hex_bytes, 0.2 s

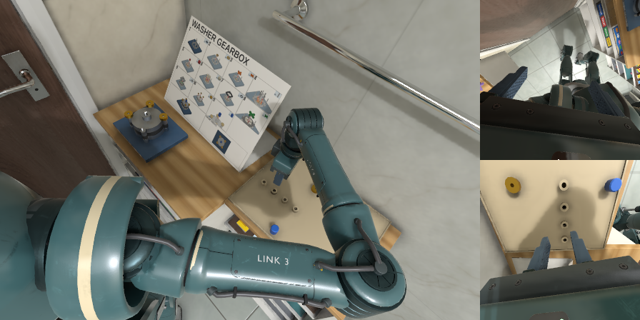R 161 590 367, -1 100 1, -55 0 -84, 37. L -593 226 285, 0 100 0, 100 0 2, 110. Base. Camera 679, 6 82 57, 100 -8 0

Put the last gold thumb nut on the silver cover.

9FE6BA8457FD812638A9A800800800800800800000800800800
